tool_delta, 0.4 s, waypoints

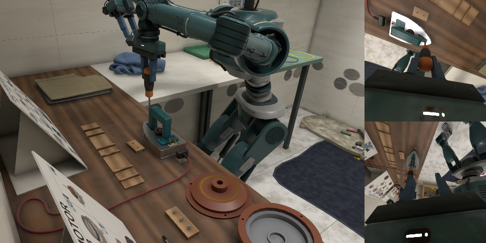R -177 242 1111, 40 83 -38, 46 17 87, 50. L -96 339 928, 0 100 0, -72 0 70, 28. Base. Camera 558, 2 48 88, 100 -4 0

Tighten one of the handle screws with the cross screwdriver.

R500499500500501499500 L500500504500500533480 B500499500
